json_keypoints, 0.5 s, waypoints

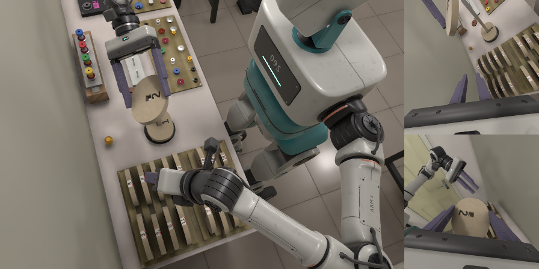R 474 -58 368, 6 91 -42, 83 -28 -49, 102. L 524 138 325, 35 -46 -81, -80 31 -52, 25. Base. Camera 553 338 1057, -23 -33 -92, -92 39 8
{"right": {"points": [467.3, -166.8, 418.5, 423.5, -41.1, 398.0, 524.5, -75.2, 338.0]}, "left": {"points": [481.8, 194.2, 422.8, 506.0, 145.4, 313.5, 542.2, 131.5, 337.1]}, "base": [0.0, 0.0, 0.000]}

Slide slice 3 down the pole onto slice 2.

{"right": {"points": [431.1, -226.4, 438.7, 378.7, -119.0, 378.9, 495.6, -129.6, 372.9]}, "left": {"points": [589.4, 285.0, 296.7, 575.0, 252.4, 179.9, 619.9, 247.0, 184.7]}, "base": [-0.3, 0.0, 0.000]}
